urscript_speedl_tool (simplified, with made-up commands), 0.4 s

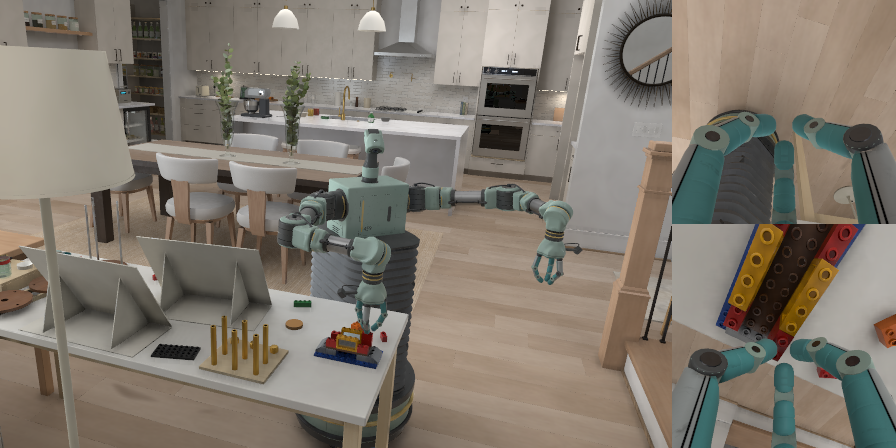R 134 744 1392, 0 100 0, 30 0 95, 14, tips 0 -16 147, 13 7 147, -13 8 147. L 774 683 1684, -1 100 0, 46 0 -89, 18, tips 0 17 146, 14 -8 147, -15 -8 146. Base. Camera 833, 1 29 96, 100 -5 0

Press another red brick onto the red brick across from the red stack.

right: speedl(in_tool([-0.033, 0.092, -0.012, 0.01, 0.00, 0.95]), a=5)
right: rq_move(222)
right: set_thumb([0.000, 0.000, 0.000])
right: set_index([0.000, 0.000, 0.000])
right: set_middle([0.000, 0.000, 0.000])
left: speedl(in_tool([-0.001, 0.000, -0.001, 0.00, 0.00, 0.00]), a=5)
left: rq_move(223)
left: set_thumb([0.000, 0.000, 0.000])
left: set_index([0.000, 0.000, 0.000])
left: set_middle([0.000, 0.000, 0.000])
set_base([0.000, 0.000, 0.000])
